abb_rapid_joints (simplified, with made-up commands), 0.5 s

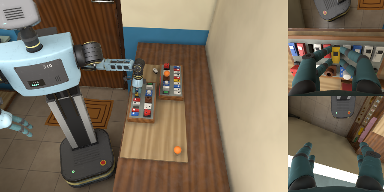R joints 127 44 -101 115 -60 92 159, 379 -130 427, 0 0 -100, 0 100 0, 112, tips 19 -66 131, 19 66 131, -19 66 131, -19 -66 131. L joints -44 -12 72 126 -135 99 97, 34 463 89, 9 -9 -99, -92 38 -12, 15, tips 19 15 129, 19 -16 131, -19 -16 131, -19 15 130. Torso joints 806. Base. Camera 926 226 1132, -62 20 -76, 30 95 0
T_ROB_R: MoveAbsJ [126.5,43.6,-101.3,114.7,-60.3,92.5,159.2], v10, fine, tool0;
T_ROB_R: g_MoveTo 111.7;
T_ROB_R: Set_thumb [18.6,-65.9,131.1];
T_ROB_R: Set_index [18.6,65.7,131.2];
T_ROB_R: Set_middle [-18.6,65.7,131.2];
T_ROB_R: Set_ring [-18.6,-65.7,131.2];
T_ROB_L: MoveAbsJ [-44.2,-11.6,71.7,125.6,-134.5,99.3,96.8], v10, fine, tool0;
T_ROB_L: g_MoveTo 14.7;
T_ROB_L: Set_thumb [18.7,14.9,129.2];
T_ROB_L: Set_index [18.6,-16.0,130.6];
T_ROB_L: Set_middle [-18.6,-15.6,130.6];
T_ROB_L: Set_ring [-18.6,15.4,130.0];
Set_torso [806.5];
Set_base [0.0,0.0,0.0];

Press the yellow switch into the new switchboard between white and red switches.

T_ROB_L: MoveAbsJ [-44.2,-12.4,70.8,124.8,-135.7,96.8,95.5], v10, fine, tool0;
T_ROB_L: g_MoveTo 0.0;
T_ROB_L: Set_thumb [18.6,-12.8,113.0];
T_ROB_L: Set_index [18.6,27.9,96.6];
T_ROB_L: Set_middle [-18.6,27.4,96.6];
T_ROB_L: Set_ring [-18.6,-26.5,98.6];
